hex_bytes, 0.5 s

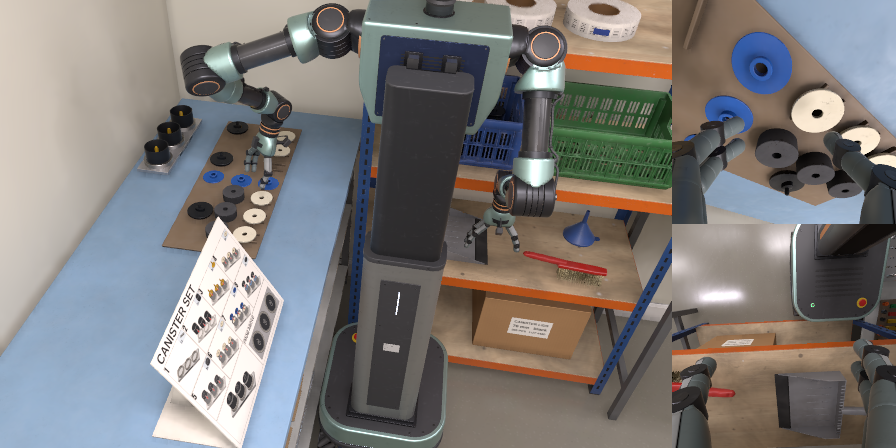R 516 1282 1387, 0 100 1, -99 0 17, 126, tips 0 -75 146, 12 74 147, -12 74 147. L -201 1146 1520, -26 95 -14, 47 0 -88, 76, tips 0 47 146, 12 -46 147, -12 -46 147. Base. Camera 2070, 2 66 75, 100 -3 0

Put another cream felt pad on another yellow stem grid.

8057FD8008008008000008008008008008008008008008007F99D986D7DB7DD78B653800800800800800800800800800800800800
